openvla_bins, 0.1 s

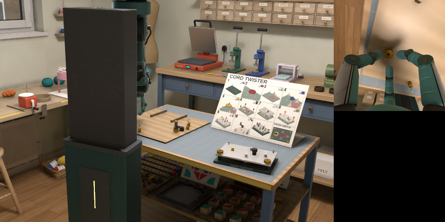R -168 10 1986, -2 96 29, 69 23 -69, 36, tips 0 -26 153, 23 13 152, -23 13 152. Base. Camera 651, 2 -96 -29

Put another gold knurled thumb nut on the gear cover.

127 135 130 128 128 128 63 128 128 128 128 128 128 128 128 128 128 128 128
